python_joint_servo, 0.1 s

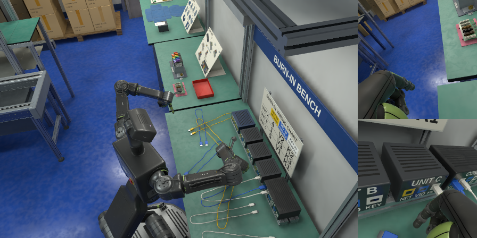R joints 100 31 -123 97 -121 81 -29, 559 -220 65, 27 9 -96, 34 -94 1, 13, tips 15 27 124, 15 67 126, 6 43 73, -10 41 66, -21 40 59. L joints 132 62 -132 118 -107 101 -39, 428 402 201, 17 1 -99, 0 -100 -1, 72, tips 15 12 123, 15 -106 124, 6 -43 75, -10 -40 66, -21 -39 59. Torso joints 389. Base. Camera -217 -885 1498, 35 62 -70, 83 -55 -8
right.servo_j([1.750, 0.534, -2.149, 1.699, -2.116, 1.419, -0.515])
right.gripper.move(0.013)
right.move_thumb(0.015, 0.027, 0.124)
right.move_index(0.015, 0.067, 0.126)
right.move_middle(0.006, 0.043, 0.073)
right.move_ring(-0.010, 0.041, 0.066)
right.move_little(-0.021, 0.040, 0.059)
left.servo_j([2.299, 1.088, -2.301, 2.058, -1.866, 1.767, -0.687])
left.gripper.move(0.072)
left.move_thumb(0.015, 0.012, 0.123)
left.move_index(0.015, -0.106, 0.124)
left.move_middle(0.006, -0.043, 0.075)
left.move_ring(-0.010, -0.040, 0.066)
left.move_little(-0.021, -0.039, 0.059)
torso.move(0.389)
base.move(0.000, 0.000, 0.000)

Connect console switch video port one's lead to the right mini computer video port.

right.servo_j([1.739, 0.546, -2.159, 1.707, -2.145, 1.385, -0.526])
right.move_thumb(0.015, 0.026, 0.125)
right.move_index(0.015, 0.066, 0.126)
right.move_middle(0.006, 0.043, 0.074)
right.move_ring(-0.010, 0.040, 0.066)
left.servo_j([2.300, 1.089, -2.301, 2.058, -1.866, 1.766, -0.688])
